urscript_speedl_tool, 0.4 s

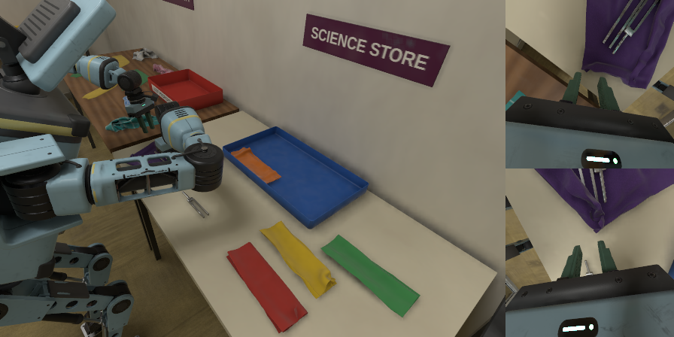R -264 635 830, -2 100 3, 74 0 67, 30. L -439 632 1080, 18 98 -10, -42 -1 -91, 31. Base. Camera 714, 1 62 79, 100 -2 0

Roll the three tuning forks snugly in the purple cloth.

speedl(in_tool([0.185, 0.039, 0.005, 0.00, 0.01, -0.04]), a=5) # right
rq_move(186) # right
speedl(in_tool([0.000, 0.000, 0.000, 0.00, 0.00, 0.00]), a=5) # left
rq_move(183) # left
set_base([0.000, 0.000, 0.000])
